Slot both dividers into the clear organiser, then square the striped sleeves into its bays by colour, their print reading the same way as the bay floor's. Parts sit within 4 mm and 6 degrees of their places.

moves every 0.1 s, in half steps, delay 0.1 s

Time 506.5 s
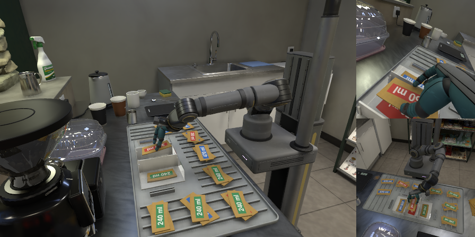C524 R476605432460591488473501596025t512514604i513565606m505537555e581557431

R498498503
hold
R500498504
hold
hold
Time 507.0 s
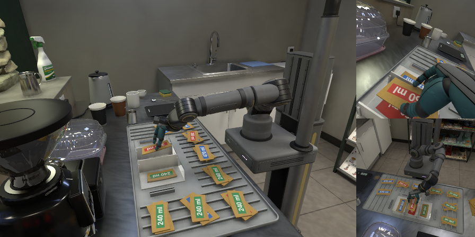C524 R476605432460591488473501596025t512514604i513565606m505537556e581557431

hold
R497522501500502500500
R496544500500504500500
R496562500
R497566501
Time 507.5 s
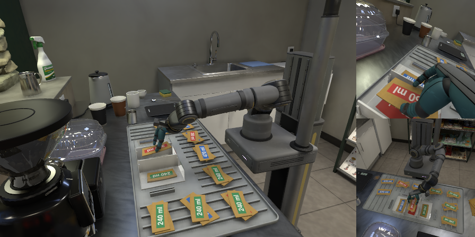C524 R476608432459591488474501597025t512514604i513565606m505537556e580559430

R499560502
R501552503
R499536502
R501522503
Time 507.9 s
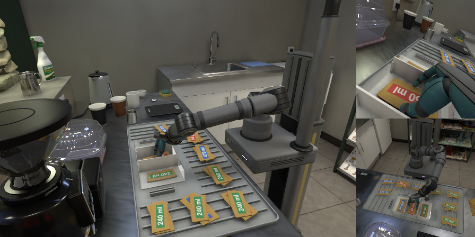C524 R476618432459591489475501597025t512514604i513565606m505537556e580563428

hold
Rm500499501
R500500500502500497500t500502500i500497500m500499502
R497500501501500494500t501500500i500499500m500499504
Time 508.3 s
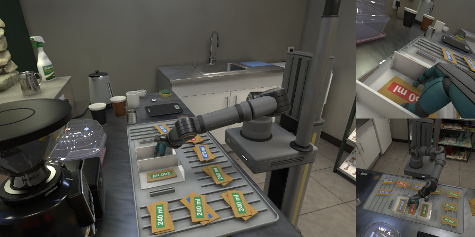C524 R476621432459591489475501597025t513514604i513565606m505537556e579564428

Rt500499500i500501500m500500505
Rt500499500
Rt500498500
hold
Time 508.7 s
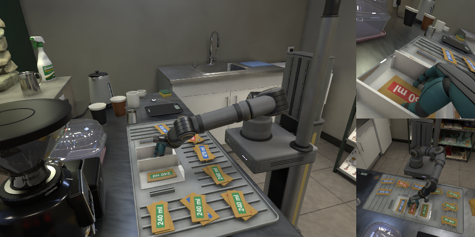C524 R476621432462592489475501597025t513514605i513566606m505536561e578564428

hold
R500480500
R501460503
R501438507500492500500
R504426518500480500500
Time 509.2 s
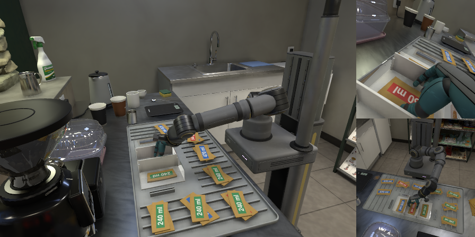C524 R476618432462592489475501597027t513512605i513566606m505537562e578563429

R511428545500462500500e542416540
R522440579500446500500t500498500i500503500
R531462607500434500500t500497500
R538484620500428500500
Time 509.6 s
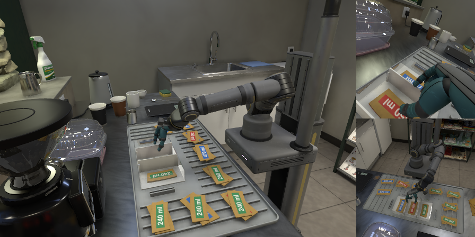C524 R478606438464592482457501590028t513512605i513567606m505537562e584551434

R539496626502428501500
R538502620502430501500
R531508600500442500500
R524510576501456498500
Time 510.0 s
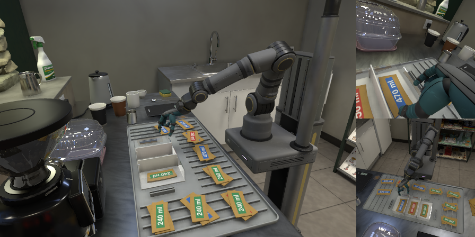C524 R484603458474591469424500565031t513509605i513569606m505537562e590529459

R518510558501466498500
R515508550501470498500
R514510552499472497500
R516512557501470498500
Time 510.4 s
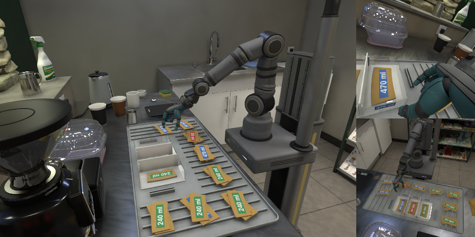C524 R489604469482592464410500544031t513509605i513569606m505537562e588522480

R518512561501466498500
R517512563500462500500
R516512569500458500500
R521518585499448502500
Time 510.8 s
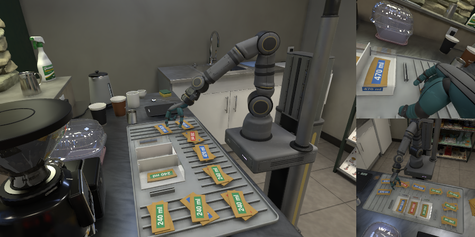C524 R492607478491592461404502527031t513509605i513569606m505537562e588522488

R527526603499438502500
R531534612499430502500
R533536613501428503500
R532536605499434502500
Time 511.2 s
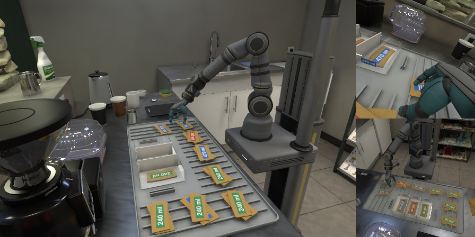C524 R497611494504591460400501493031t513509605i513569606m505537562e579523493

R529532592500442500500e427532560
R522526570500454500500
R515518550500468500500
R509510528500482500500
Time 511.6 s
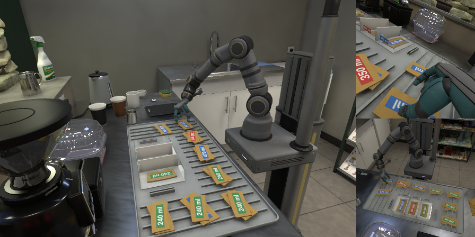C524 R503616510517592464409500459031t513509605i513569606m505537562e566527502

hold
hold
hold
R498500499
hold
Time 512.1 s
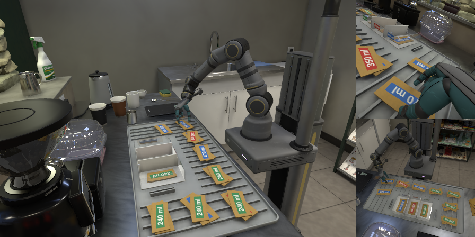C524 R504618514520592465413500451031t513509605i513569606m505537562e564529505

hold
R497500496
hold
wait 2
R498502499
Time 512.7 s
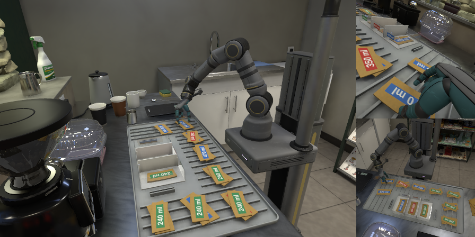C524 R504618514520592465413500452031t513509605i513569606m505537562e564529505

R500510500
R500516500499502497500
R500520500
R500516500
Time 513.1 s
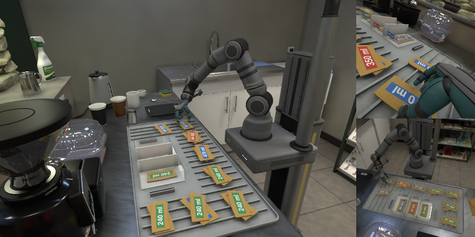C524 R504619514520591465412501452031t513509605i513569606m505537562e563530505

R500510500
R499506502t500502500i500498500
R499504502498500499500t500505500i500497500
R499504502495500497500t500509499i500493499m500500498
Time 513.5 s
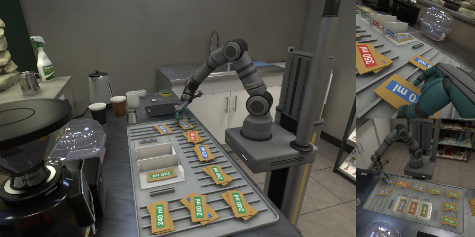C524 R504621514520591464412501452031t513510605i513569606m505537562e562530506

R499504502493500496500t500511499i501490499m500500497
R500504500493500496500t500510499
R498506499493502496500m500500497
R498504499493500496500
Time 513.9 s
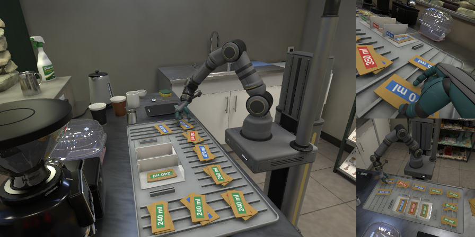C524 R504621514522589461412501452028t514512604i513567605m505537559e561531507

R498504499491500495500m500500497
R500504500491500495500
R500500500
R501494498i500492499m500500498
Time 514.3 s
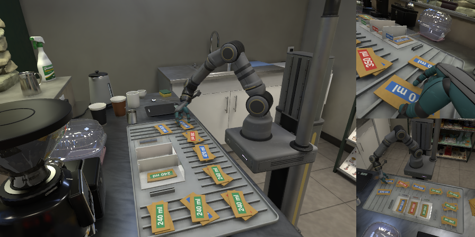C524 R504621514524587457412501453028t514512605i514567605m505537556e560532508

R499484497
R498476499
R500480500m500501498
R499488502
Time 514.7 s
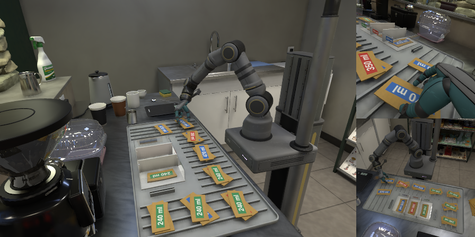C524 R504618514524587456412501453028t513512605i513567605m505537554e560532508

R500496500
hold
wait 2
Re512500516
Re519500527
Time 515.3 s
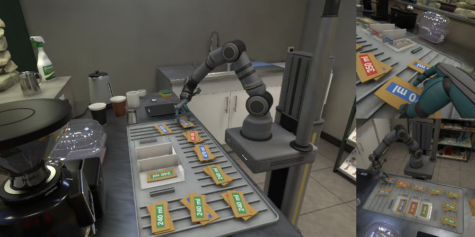C524 R504617514524587456412501453028t513512605i513567605m505538553e561531507

Re525500533
Re525502533
Re525502533
R496498495500504500500e526500526
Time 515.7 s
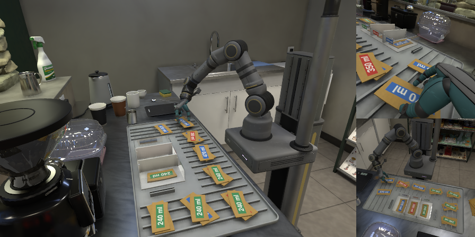C524 R504617514524586456412501453028t513512605i513567605m505538553e565531512

R487490481501518498500e528488500
R479482460503534499500
R469474441503552499500
R464470429503562499500
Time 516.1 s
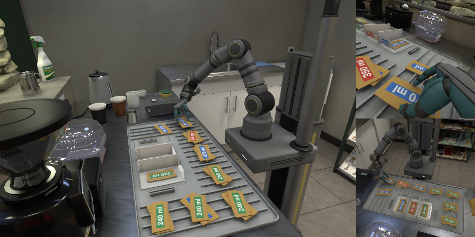C524 R502616511521587455408502460028t513512605i513567605m505538553e569530513

R463466424503568499500
R461466423504570497500
R462468421504570497500
R463472424504568497500
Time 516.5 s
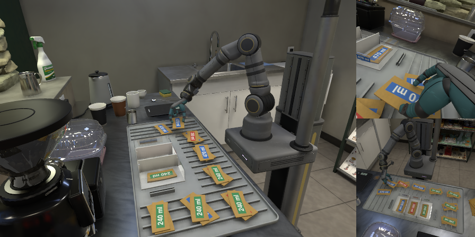C524 R495611498504587452400503498028t513512605i513567605m505538553e577524499

R466478430503562499500
R469482437503554499500
R471486442503548499500
R472488448503542502500e508500465
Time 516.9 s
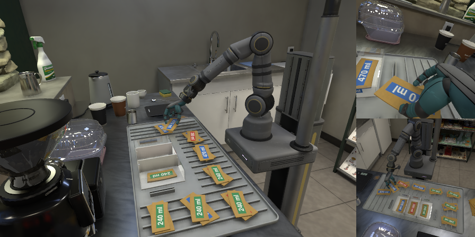C524 R489607486488589455406504535028t513512605i513567605m505538553e584522488

R472486452503538504500e500504454
R473488457500536504500e498508435
R475492454499536502500e495516410
R471498442501546498500e493538358
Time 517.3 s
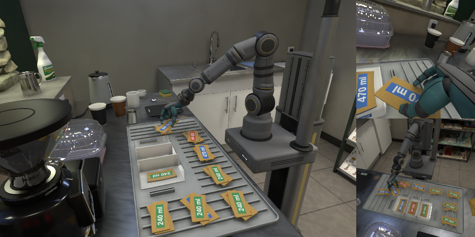C524 R484604478477589461417503556028t513512605i513567605m505538553e585522481

R464502429504556497500
R459508417504564497500
R457508414504566497500
R460506420501562498500
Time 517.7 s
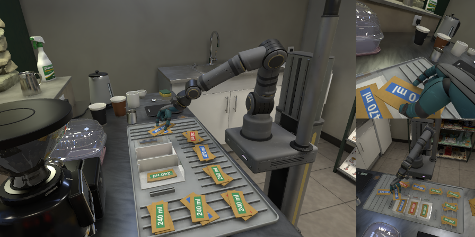C524 R478604468467590471437502578028t513512605i513567605m505538553e583532454

R466504430503554499500
R473504446503542499500
R480502461503530499500
R488502480500518500500
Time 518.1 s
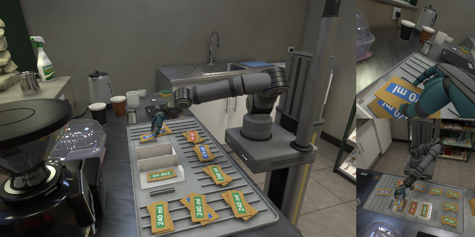C524 R471605456460591485467501594028t513512605i513567605m505538553e579551435

R493500492
hold
R499498502
hold
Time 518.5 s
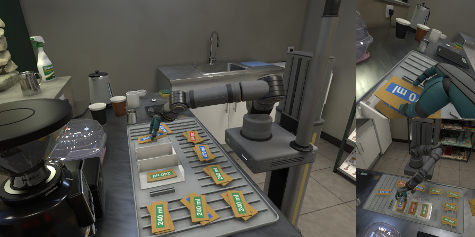C524 R470605453459591488474501597028t513512605i513567605m505538553e576555433

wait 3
R500500504
hold
R500498504
hold
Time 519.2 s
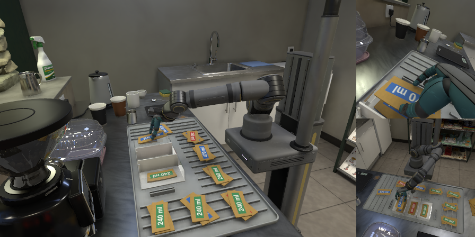C524 R470605453459591488474501597028t513512605i513567605m505538553e576554433

hold
hold
R499520502500502500500
R500542500501502498500
R500560500
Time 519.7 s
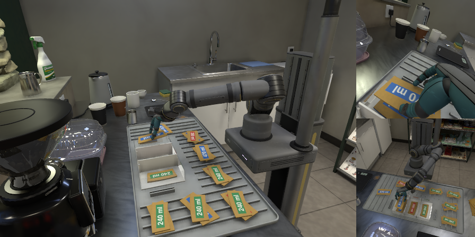C524 R470605453459590488474501597028t513512605i513567605m505538553e576555433

R499564502
R499558502
R499546502
R499532502
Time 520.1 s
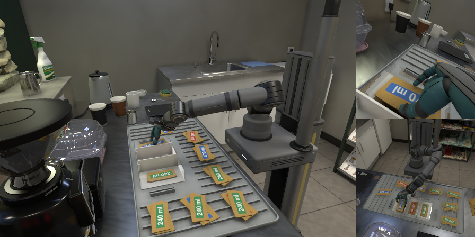C524 R470616453460591489475500597028t513512605i513567605m505538553e575559431

R501520503
R501510503
hold
R499500502499500497500t500507499i500494499m500499502
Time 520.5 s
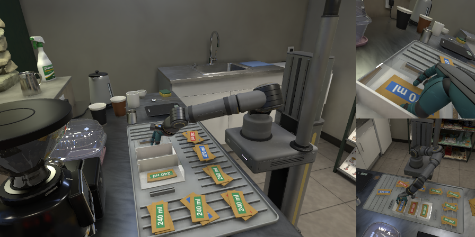C524 R470620453460591489475501597028t513512605i513567605m505538553e574561431

R497500501500500496500t500502500i500498500m500500505
Rt500499500i500501500m500499508
Rt500498500m500500507
R500498500501500498500t499498500
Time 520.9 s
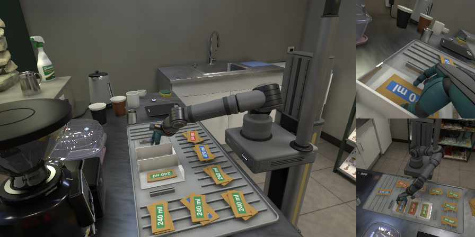C524 R470620453461592489475501597028t513512605i513567605m505537558e574561431

Rm500500502
hold
R499500502
R499492502
R499474502
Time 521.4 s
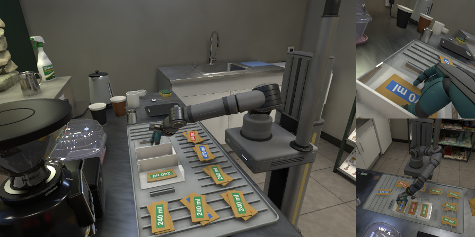C524 R470620453462592490475501597030t512510605i513568605m505537562e573561431

R501452498500496500500
R504430493500490500500
R518426469500476500500e537448521
R537436431500460500500
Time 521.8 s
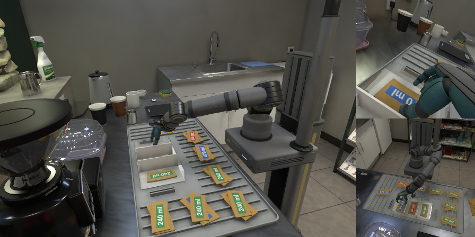C524 R470614452462592489473501596029t512511605i513568605m505537562e575558432

R552458399500448500500t501502500i500498500
R564478378500442500500t501506500i500494500m500500499
R566492370498440499500t501511499i501490499m500500497
R568498366498440499500t500501500i500499500m500500501
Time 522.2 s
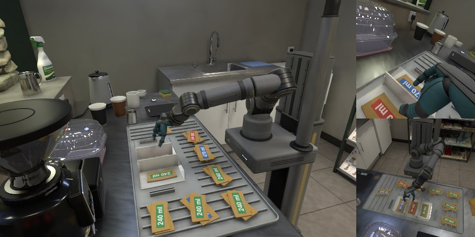C524 R478605437466592479448500586026t513512605i513566605m505537562e586549435

R568500366498440499500m500500501
R568500366498440499500
R568502366498438499500
R567508365498438499500
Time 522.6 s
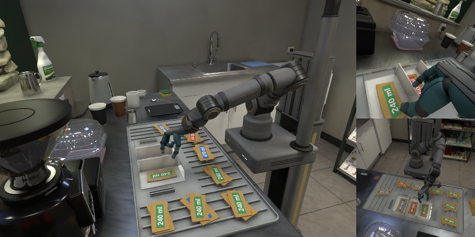C524 R490605414476592469422501562024t513514605i513564605m505537562e596545439

R565520369499438502500
R562532374497440501500
R558542386497444501500
R549544401498452499500
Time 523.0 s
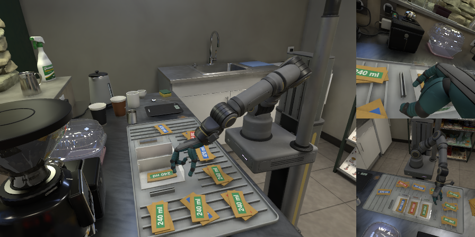C524 R502608390489592462405500530025t513514605i513565605m505537562e597542441

R539540419498460499500
R528534438498468499500
R519524458498478499500
R509514480
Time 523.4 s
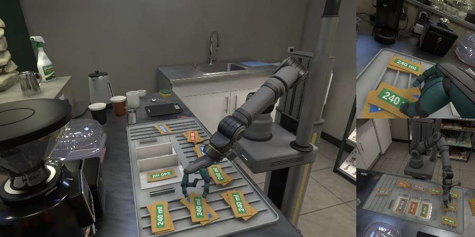C524 R510615375499592460400501504025t513514605i513565605m505537562e594543440

hold
hold
R499500502500500500500
hold
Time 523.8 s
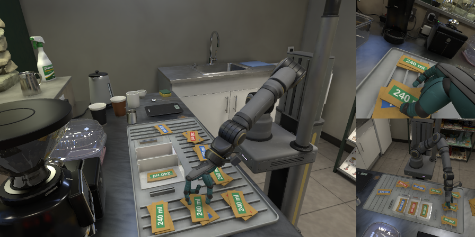C524 R512617372501592460400501499025t513514605i513565605m505537562e592543440

R499500502
R499508502500498500500
R499516502
R499518502
R499516502
R499510502
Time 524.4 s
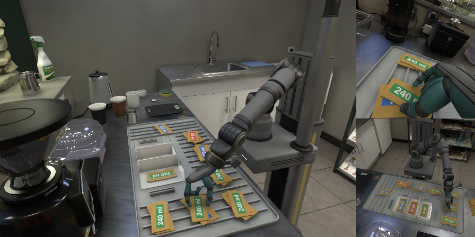C524 R512619372501592460400501499025t513514605i513565605m505537562e592544439

Rt500502500i500498500
R499504502496500500500t500505500i500496500
R499502502494500499500t500509499i500492499m500500498
R499504502492500498500t500511498i500491499m500500497
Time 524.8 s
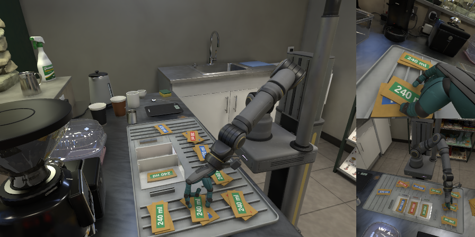C524 R511620372501591459400500499024t513514605i513564605m505537562e591544439

R498504503492500498500t500510498i500491498
R498504503491500500500m500500497
R499504502491500500500
R499504502491500500500i501491499m500500497
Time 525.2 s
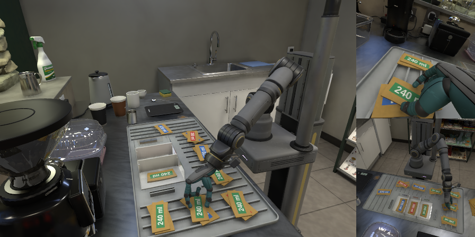C524 R511620372501589455400501498022t513516604i513563605m505537559e590543440

R499502502492500498500
R499498502
R499492502m500500498
R499484502
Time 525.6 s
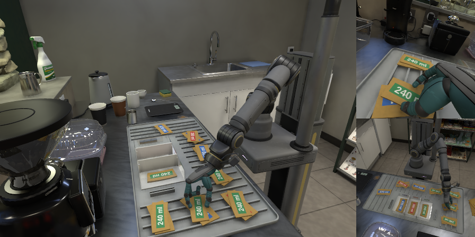C524 R511620372502587451400501498021t513516604i513563605m505537556e589541442

R499476502t500507499i500493499m500500498
R499478502t500504499i500496499m500501499
Rm500500501
Rm500500502
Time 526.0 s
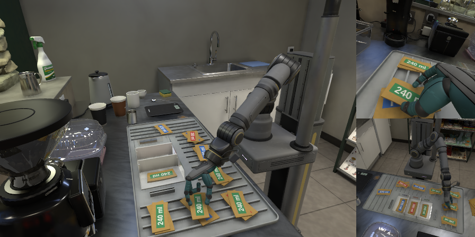C524 R512617372502587450400501498022t513516604i513563605m505537554e589540443

Ri500496500
hold
hold
R489490512503484504500
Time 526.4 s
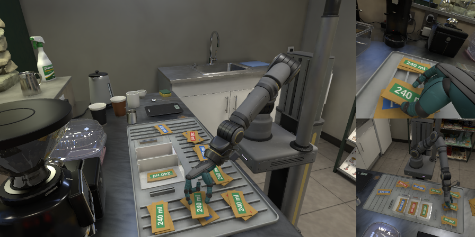C524 R512616372502587450400501498022t513516604i513564605m505537556e589540443

R481480521505468507500
R475472527505460507500
R479472525505462507500t500505500m500500501
R481474521503466506500t500506500i500494499
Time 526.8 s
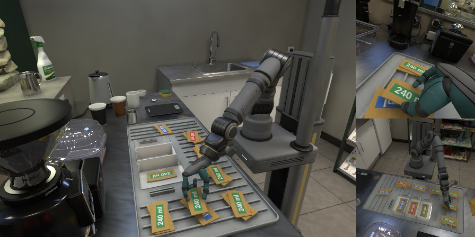C524 R509614375506588453401499485022t513516604i513563605m505537556e582535449

R484476521503468506500t500504500i500496499
R479472525504460509500
R472466533508448511500e480494516
R464462539508436514500i501496500e478502506
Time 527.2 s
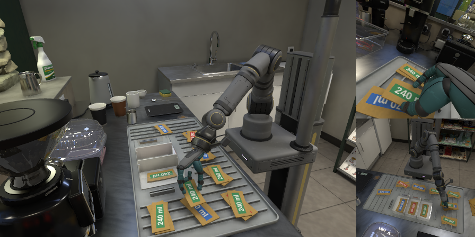C524 R507610378512590457406496465022t513516605i512563605m505537557e577533454

R460462546510432515500e476512493
R458468550510430515500e472522480
R457472552510430515500t500505499i500495499e465532469
R457480552510430515500i500496499e457544462
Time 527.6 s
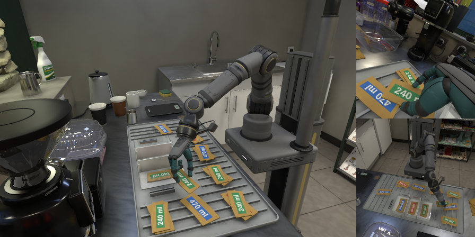C524 R501604386519593468427492433021t513516605i513563606m505537557e573534454

R456484553508430514500t500506499i500495499m500500499e449554460
R458490554509430512500t501507499i501494499e438560467
R458494554511430513500t501508499i501492499m500500498e428564478
R459498553511430513500t501509499m500500498e422566493
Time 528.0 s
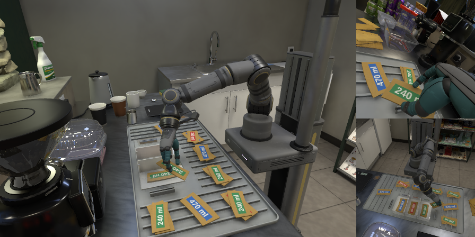C524 R493601395520596482461491408021t513516605i512563605m505537556e565542448

R458498554511432513500t501510498i501490498m500500498e417568504
R462500552509436512500m500501498e420564515
R466500548508442509500t500508499i501492499
R474502538507452508500t500509498i501491498
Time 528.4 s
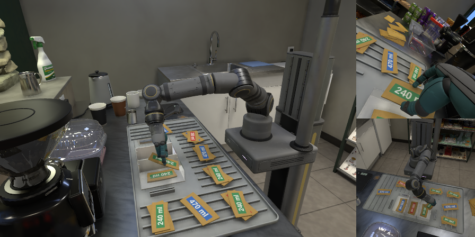C524 R486601404516599496501496400021t513516605i513563605m505537554e552553447

R481500530505464507500t500506499i500494499
R486500520503478504500t500504499i500496499m500499501
R494498510i500496500m500499502
Rm500499503
